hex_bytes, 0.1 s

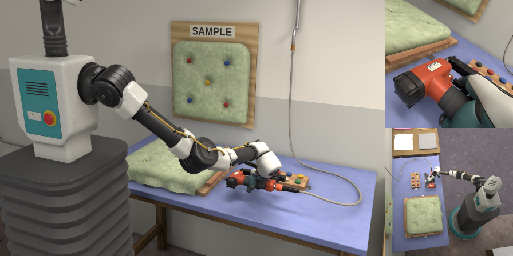R 226 735 1345, -25 96 10, 18 -6 98, 32, tips 25 41 91, 10 123 114, 5 54 80, -11 45 75, -25 45 52. Base. Camera 749, 0 32 95, 100 1 0

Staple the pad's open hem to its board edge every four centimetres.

81C7857E282D7AC841D108008008008097E5811800800800800800800800800800800800800
